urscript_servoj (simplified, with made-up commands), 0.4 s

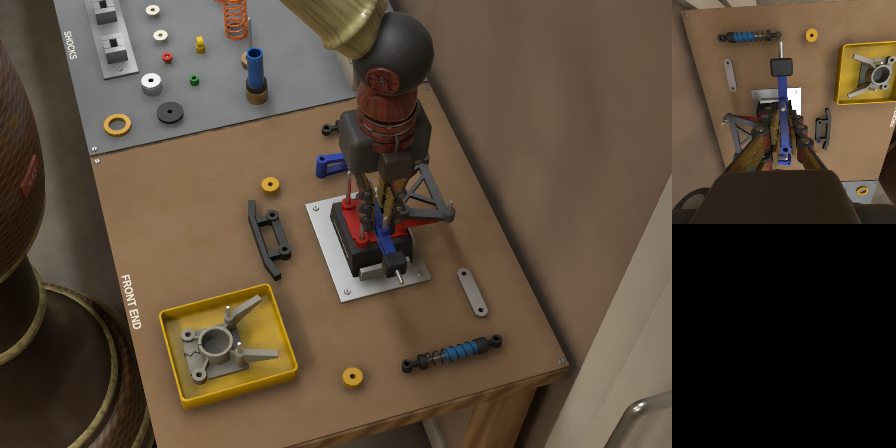R joints 7 31 27 73 0 49 56, 697 -81 168, 0 0 -100, -90 -44 0, 10. Torso joints 341. Camera 738 -822 1191, -7 57 -82, 99 15 2
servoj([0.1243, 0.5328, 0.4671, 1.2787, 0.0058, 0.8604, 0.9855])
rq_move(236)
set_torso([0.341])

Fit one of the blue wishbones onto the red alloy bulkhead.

servoj([0.1253, 0.5435, 0.4740, 1.2771, 0.0050, 0.8429, 0.9844])
rq_move(250)
